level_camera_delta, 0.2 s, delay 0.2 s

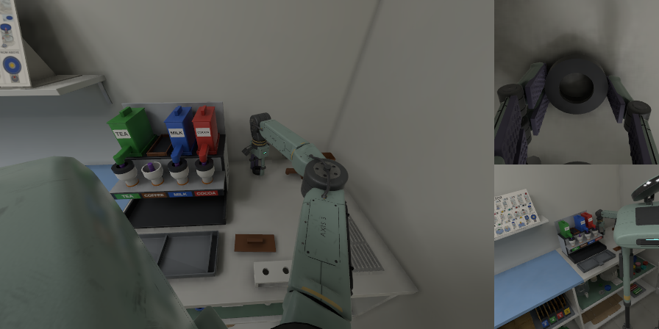R 55 521 634, 0 100 0, 52 0 -85, 57. Base. Head 42 38. Camera 545, 0 62 79, 100 0 0

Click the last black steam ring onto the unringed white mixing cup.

R493446481500491500491
